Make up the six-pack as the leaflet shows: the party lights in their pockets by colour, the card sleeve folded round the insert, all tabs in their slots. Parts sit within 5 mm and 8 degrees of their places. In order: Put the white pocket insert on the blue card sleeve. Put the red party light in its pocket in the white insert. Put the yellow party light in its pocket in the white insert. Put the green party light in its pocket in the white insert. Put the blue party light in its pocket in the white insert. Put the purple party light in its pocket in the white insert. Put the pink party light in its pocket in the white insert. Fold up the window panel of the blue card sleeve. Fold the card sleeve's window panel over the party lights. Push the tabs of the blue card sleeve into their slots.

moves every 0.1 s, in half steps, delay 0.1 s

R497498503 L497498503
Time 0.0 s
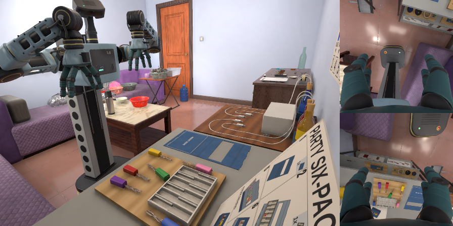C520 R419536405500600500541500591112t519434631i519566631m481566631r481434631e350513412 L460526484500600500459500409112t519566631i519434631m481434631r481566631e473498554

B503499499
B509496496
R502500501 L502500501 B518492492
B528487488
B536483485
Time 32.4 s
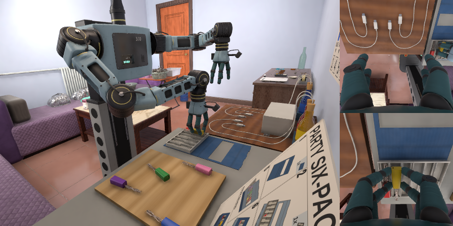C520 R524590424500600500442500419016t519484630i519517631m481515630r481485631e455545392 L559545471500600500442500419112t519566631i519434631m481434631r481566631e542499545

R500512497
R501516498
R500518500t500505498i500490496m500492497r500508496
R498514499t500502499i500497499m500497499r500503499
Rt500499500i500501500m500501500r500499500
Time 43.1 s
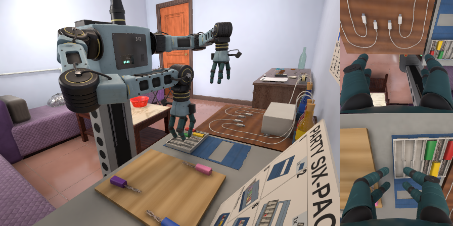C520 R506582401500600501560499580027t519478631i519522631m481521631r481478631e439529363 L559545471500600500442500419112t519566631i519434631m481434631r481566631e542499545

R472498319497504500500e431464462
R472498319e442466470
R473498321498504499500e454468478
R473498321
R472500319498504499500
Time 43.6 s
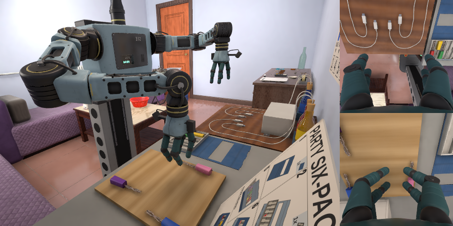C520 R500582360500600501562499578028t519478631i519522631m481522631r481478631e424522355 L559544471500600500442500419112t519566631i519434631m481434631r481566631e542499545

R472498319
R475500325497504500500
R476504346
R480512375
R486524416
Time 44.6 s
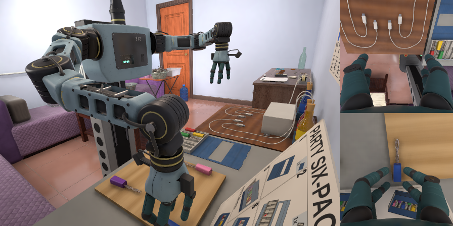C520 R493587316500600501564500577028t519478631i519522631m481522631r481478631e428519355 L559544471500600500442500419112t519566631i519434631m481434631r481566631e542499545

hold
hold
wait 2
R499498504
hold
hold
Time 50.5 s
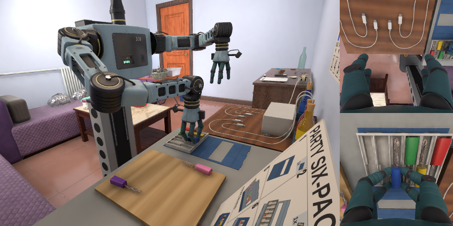C520 R516594413500600499557501582015t519485630i519516631m481516631r481482631e451533374 L559545471500600500442500419112t519566631i519434631m481434631r481566631e542499545

Rt500496500i500504500m500504500r500496500
hold
Rr500499500
Ri500502500
Ri500502500r500501500
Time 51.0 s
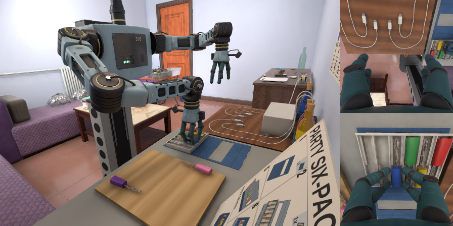C520 R516594413500600499557501582022t519481631i519519630m481520631r481479631e451533374 L559545471500600500442500419112t519566631i519434631m481434631r481566631e542499545

Ri500501500
R497484500
R496454499i500499500
R484434485t500498500i500501500m500502500r500499500
R461432463500498500500
R432448434500496500500
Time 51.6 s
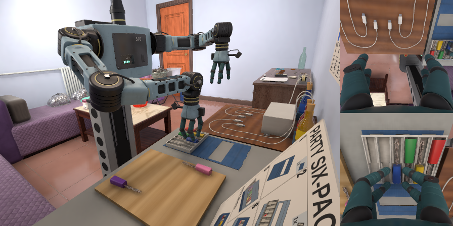C520 R516589412500600499558500582023t519480631i519520630m481520631r481479631e450532372 L559545471500600500442500419112t519566631i519434631m481434631r481566631e542499545

R407470409i500501501e402476428
R390486392500496500500e377470426
R382496385502496501500
R377498385500496503500i500501500
R376500383500496503500
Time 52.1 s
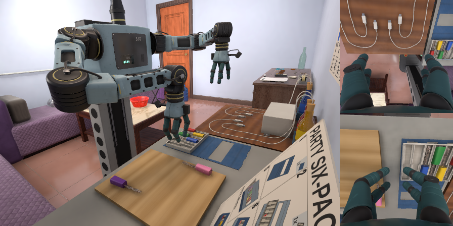C520 R498582395501600500555500583027t519479631i519522631m481522631r481478631e430526359 L559544471500600500442500419112t519566631i519434631m481434631r481566631e542499545

R376500383499496502500
R376500383500496503500
R379498383499494502500
R380500384
R391502396499496502500
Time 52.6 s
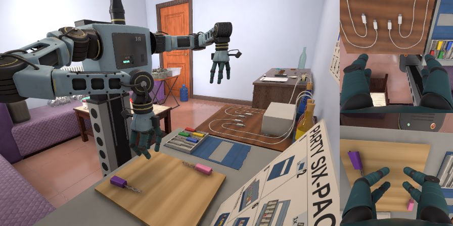C520 R473582371501600500553499585027t519479631i519522631m481522631r481478631e399516353 L559544471500600500442500419112t519566631i519434631m481434631r481566631e542499545

R409508413
R434518438499498502500
R459530464
R478530482
R489522494
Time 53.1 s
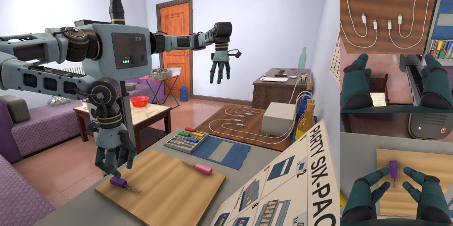C520 R456585355501600500551500586027t519478631i519522631m481522631r481478631e383506357 L559544471500600500442500419112t519566631i519434631m481434631r481566631e542499545

hold
R499502502
hold
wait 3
R500498503
hold
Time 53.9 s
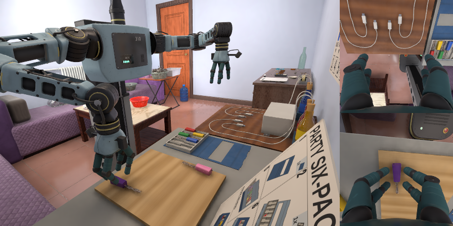C520 R455587354500600500551500586027t519478631i519522631m481522631r481478631e383506357 L559544471500600500442500419112t519566631i519434631m481434631r481566631e542499545

hold
hold
R500512503500498500500
R500524503502498501500
R500532503
R499530502t500504501i500495500m500495500r500505500
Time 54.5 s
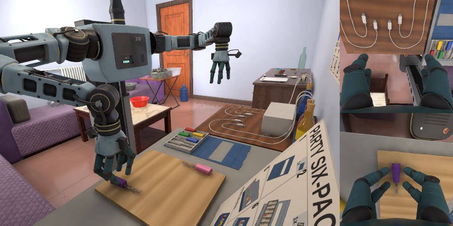C520 R455588354500600500551500586027t519478631i519522631m481522631r481478631e384507357 L559544471500600500442500419112t519566631i519434631m481434631r481566631e542499545

R499522502
R499514502t500504500i500495500m500495500r500505500
Rt500506500i500495500m500495500r500505500
Rt500503500i500499500m500497500r500502500
Rt500504499i500494498m500495498r500505498
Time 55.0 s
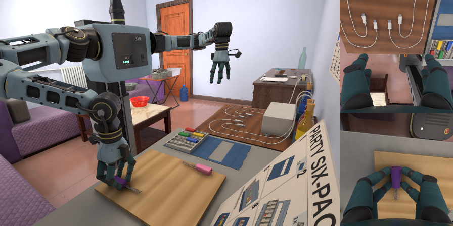C520 R455593354500600500550500586019t519483631i519518631m481517631r481483631e385509356 L559544471500600500442500419112t519566631i519434631m481434631r481566631e542499545

Rt500506497i500489496m500491496r500510496
Rt500509496i500486494m500488495r500513495
hold
R499484502t500508497i500487495r500511496
R500454503
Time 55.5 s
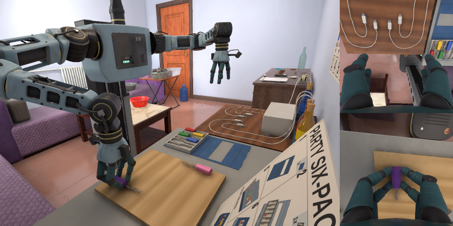C520 R455594354500600500550500587016t519484631i519517631m481515630r481485631e385509356 L559544471500600500442500419112t519566631i519434631m481434631r481566631e542499545

R513434519
R533434548500502500500
R558450581
R579472609500504500500e578546481
R591486626500506500500e608558482
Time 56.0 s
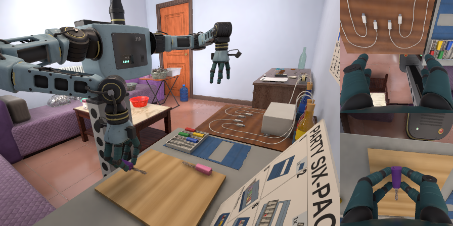C520 R460583360500600500551500586016t519484631i519517631m481515630r481485631e386509356 L559544471500600500442500419112t519566631i519434631m481434631r481566631e542499545

R596496635500506500500
R598498636501506498500
R598498639501506498500
R598498639501506498500
R598498639501506498500
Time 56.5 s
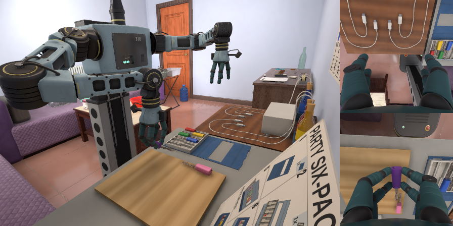C520 R482582389499600500555500584016t519484631i519517631m481515630r481485631e411522354 L559544471500600500442500419112t519566631i519434631m481434631r481566631e542499545

R592502631500506497500
R583506619500506497500e626530561
R563520593
R539538557
R517546527
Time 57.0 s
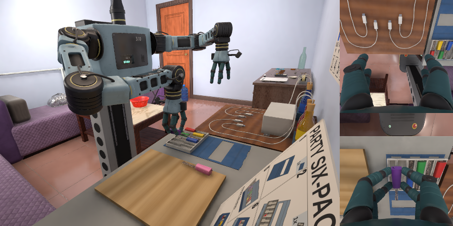C520 R500584413499600500558501581016t519484631i519517631m481515630r481485631e439531364 L559545471500600500442500419112t519566631i519434631m481434631r481566631e542499545

R504540508
R497526500501500498500
hold
hold
hold
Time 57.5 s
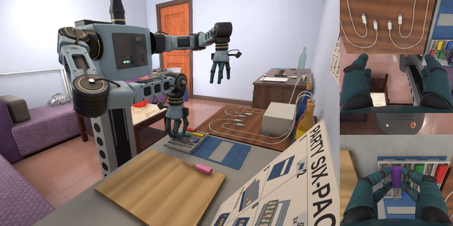C520 R501590415500600500558500581016t519484631i519517631m481515630r481485631e442534368 L559545471500600500442500419112t519566631i519434631m481434631r481566631e542499545

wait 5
R497500497
hold
hold
R497498500
hold
hold
R498504499
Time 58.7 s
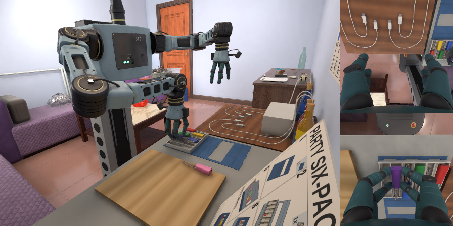C520 R501590415500600500558500581016t519484631i519517631m481515630r481485631e441534367 L559545471500600500442500419112t519566631i519434631m481434631r481566631e542499545

R498510499
R498516499
R497516500t500506498i500490497m500492497r500508497
R497514500t500502499i500497499m500497499r500503499
Rt500499500i500501500m500501500r500499500
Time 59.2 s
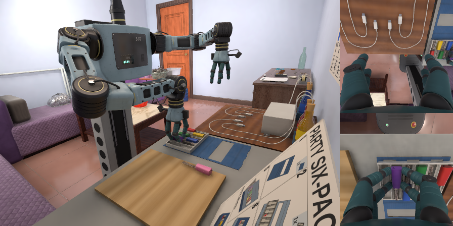C520 R501593415500600500558500581016t519484631i519517631m481515630r481485631e441534368 L559545471500600500442500419112t519566631i519434631m481434631r481566631e542499545

Rt500497500i500503500m500503500r500497500
Rt500497500i500503500m500503500r500497500
hold
Ri500501500
Rt500499500m500502500r500498500
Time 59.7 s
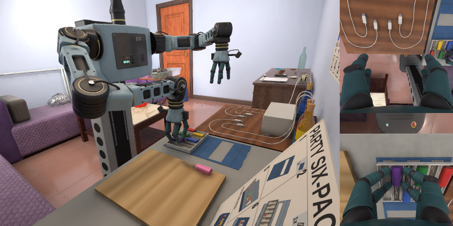C520 R501594415500600500558500581024t519480631i519521631m481519631r481481631e441535368 L559545471500600500442500419112t519566631i519434631m481434631r481566631e542499545

Rt500499500m500502500r500498500
Rr500498500
R498482499t500499500
R500450497
R510430472500502500500t500498500i500502500m500502500r500498500
R523432431t500499500
R538452387500504500500
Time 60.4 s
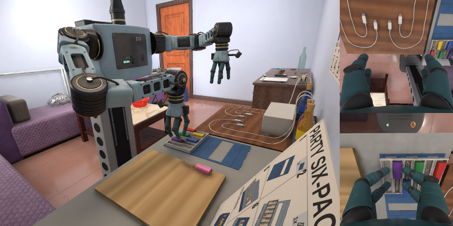C520 R502588414500600500558500581026t519479631i519521631m481521631r481479631e441533367 L559545471500600500442500419112t519566631i519434631m481434631r481566631e542499545

R550474353
R557488335500504500500
R559496326500504500500
R556500334498504499500
R549504354
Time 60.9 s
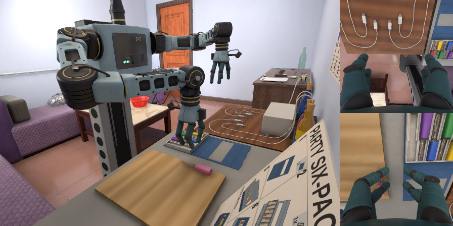C520 R513582382499600501561500580028t519478631i519522631m481522631r481478631e439526362 L559545471500600500442500419112t519566631i519434631m481434631r481566631e542499545

R536516390497502497500
R523530431
R511534465
R503524487
R498512496
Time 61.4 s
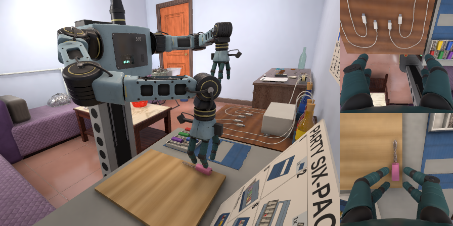C520 R519586364500600501562499579028t519478631i519522631m481522631r481478631e443524363 L559545471500600500442500419112t519566631i519434631m481434631r481566631e542499545

hold
hold
hold
R497512500
R494524501
R494532501
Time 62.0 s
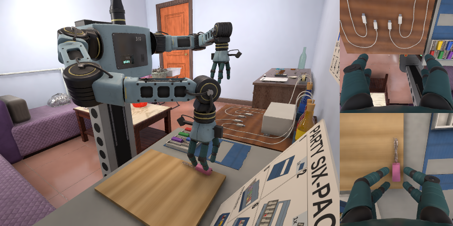C520 R519588364500600500562500579028t519478631i519522631m481522631r481478631e442525363 L559545471500600500442500419112t519566631i519434631m481434631r481566631e542499545

R496530502t500504500i500495500m500496500r500505500
R497522500
R499514502t500504500m500496500
Rt500504500i500495500m500496500r500504500
Rt500504500i500495500m500496500r500504500
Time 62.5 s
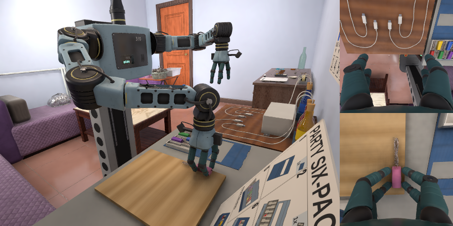C520 R519593364500600500562500579020t519482631i519518631m481519631r481482631e443527364 L559545471500600500442500419112t519566631i519434631m481434631r481566631e542499545

Rt500504500m500499500r500499500
Rt500502499i500496498m500496498r500505498
Rt500505498i500491497m500491497r500510497
Rt500507497i500488495m500487496r500514495
Rm500488496
hold
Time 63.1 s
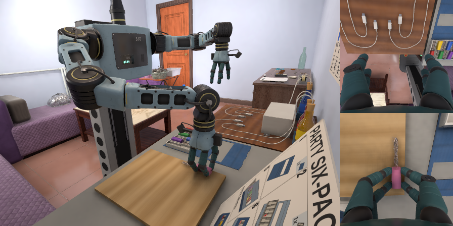C520 R519594364500600500562500579014t519485630i519515631m481517631r481484631e443527364 L559545471500600500442500419112t519566631i519434631m481434631r481566631e542499545

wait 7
R496468502e502482491 Lt500488500i500512500m500512500r500488500
R494438511
R485428544 Lt500489500i500511500m500511500r500489500
R473440587500498500500 Lt500489499i500510499m500510499r500490499
R462462626 Lt500489499i500511500m500511500r500489500
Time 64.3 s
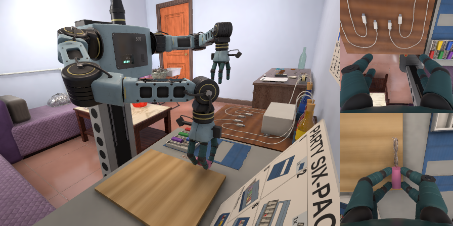C520 R518587366500600500562500579014t519485630i519515631m481516631r481484631e441524362 L559545471500600500442500419094t519555631i519445631m481445631r481555631e542499545

R454482651502496501500 Lt500489494i500511496m500511496r500489496
R450496656502496501500 Lt500486486i500512489m500512489r500488489
R455506644502496501500 Lt500484483i500515485m500515485r500485485
R467528604502496501500 Lt500486486i500515484m500515484r500485484
R479546563 Lt500490490i500512487m500512487r500488487
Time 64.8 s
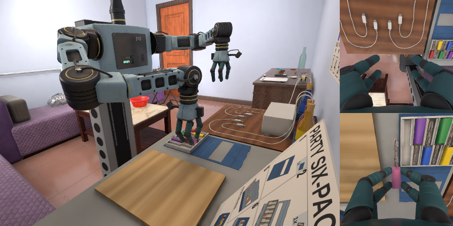C520 R510582394501600499560500580014t519485630i519515631m481516631r481484631e440527363 L559544471500600500442500419057t519535620i519461624m481461624r481539624e542499545

R489548530 Lt500492495i500509491m500509491r500491491
R494536511 Lt500492496i500508494m500508494r500492494
Lt500497499i500509497m500509497r500491497
Lt500497499i500502499m500502499r500498499
Lt500495498i500504497m500504497r500496497
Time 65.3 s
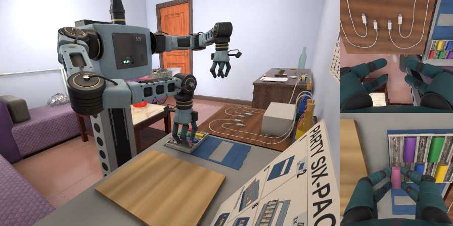C520 R508590402500600500559500581014t519485630i519515631m481516631r481484631e441531366 L559545471500600500442500419028t519521609i519477610m481477610r481523610e542499545

Lt500497500i500503500m500503500r500497500
Lt500498498i500506497m500506497r500494497
Lt500500501i500502501m500502501r500498501
R497502500 Lt500498500i500503499m500503499r500497499
R497508500 Lt500500501i500499501m500499501r500501501
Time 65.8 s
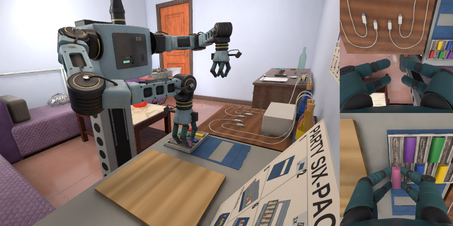C520 R508590402500600500559500581014t519485630i519515631m481516631r481484631e441532366 L559545471500600500442500419019t519518608i519483608m481483608r481517608e542499545

R497514500
R497518500 Li500499501m500499501r500501501
R497516500t500503499i500495498m500494498r500506498
R497512500t500499500i500501500m500499500r500499500
Rt500498500i500502500m500502500r500498500
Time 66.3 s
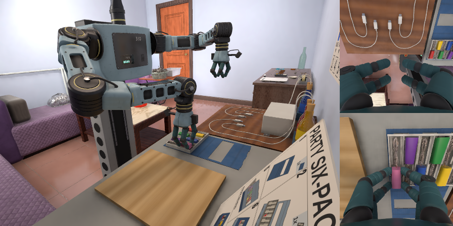C520 R508593402500600500559500581014t519485630i519515631m481517631r481483631e440532366 L559545471500600500442500419019t519517609i519482609m481482609r481518609e542499545

Rt500496500i500503500m500504500r500496500
Ri500503500
hold
Ri500503500m500501500r500500499
Rm500499500r500501500
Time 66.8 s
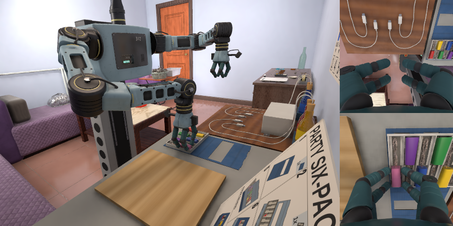C520 R508594402500600500559500581021t519481631i519518631m481520631r481479631e440533366 L559545471500600500442500419020t519517609i519482609m481482609r481518609e542499545

R499496502m500499500 L495502496
R497476500 L495516475
R497454500500506500500t500493500i500507500m500506500r500494500e503482490 L492534450502500501500
R490454497501536498500t500481500i500519500m500519500r500481500e494486488 L490550427503500503500
R478466495501572498500t500470500i500530500m500530500r500470500e483498489 L487560415503500503500
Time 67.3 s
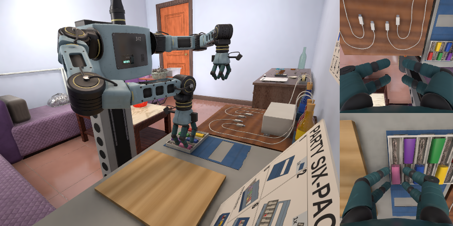C520 R508590402500600500560500580029t519477631i519522631m481522631r481478631e440532366 L559548467499600501442500419020t519517609i519482609m481482609r481518609e544500542

R468484495501606498500t500463500i500537500m500538500r500462500e469514493 L486564409502500504500
R459496493501626498500t500464496i500537496m500537496r500463496e463522495 L485566408
R458500494501636498500t500461487i500542487m500542487r500458487 L485566408500500503500
R459502493501640498500t500467484i500535484m500535484r500465484 L485566408502500501500
R458504494500642500500t500478487i500528484m500528484r500472484 L486566406500500503500
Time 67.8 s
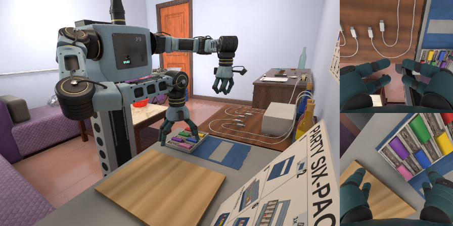C520 R501587401502600500599498514112t519424625i519573626m481573626r481427627e434534364 L556561448496600503442500419020t519517609i519482609m481482609r481518609e548505524

R458504494500642500500t500488491 L486566406500500503500
R458504494500640500500 L486566406500500503500
R458504494498640499500 L486566406502500501500
R458504494498640499500e461526512 L486566406502502501500
R458504494497640500500t500499499e463524514 L485568411
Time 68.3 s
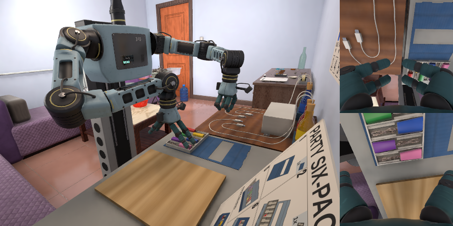C520 R494588400502600499572498431112t519407614i519595613m481595613r481405613e425540365 L554574431493600505442500419020t519517609i519482609m481482609r481518609e547512504

R459504493497640500500e465524515 L488568426499500502500
R461504494497638500500 L491568444
R464508497497624500500 L494568467498500499500
R471514497499604502500 L497568482
R480524499499568502500 L498564493
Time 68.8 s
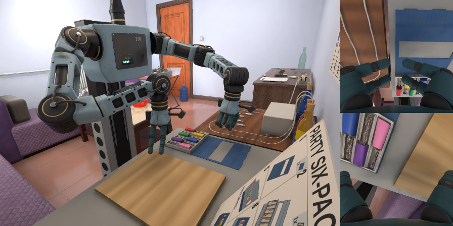C520 R485589398499600497475497403112t519407614i519595613m481595613r481405613e417546369 L552589416491599507441500419020t519517609i519482609m481482609r481518609e540518486

R490532500499538502500 L498558499498500499500
R496532502 L499544502
R497526503 L499528502
L500514503
hold
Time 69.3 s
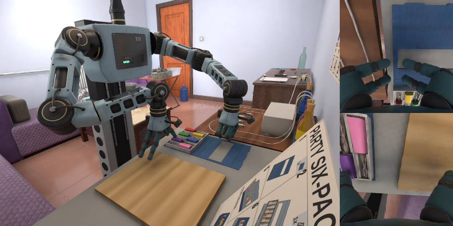C520 R484595398497600497453496412112t519407614i519595613m481595613r481405613e414549372 L552599415492599506441500419020t519517609i519482609m481482609r481518609e537522483

R499502502
hold
Rt500498499
hold
Rt500499499
hold
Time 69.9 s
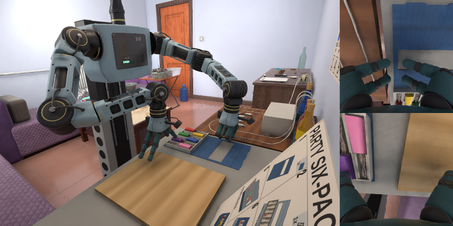C520 R484595398498600497453496412112t519405612i519595613m481595613r481405613e414549372 L552600415492599506441500419020t519517609i519482609m481482609r481518609e537523483

R500498503
hold
R500500503t500501500
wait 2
Rt500497498
Rt500496496
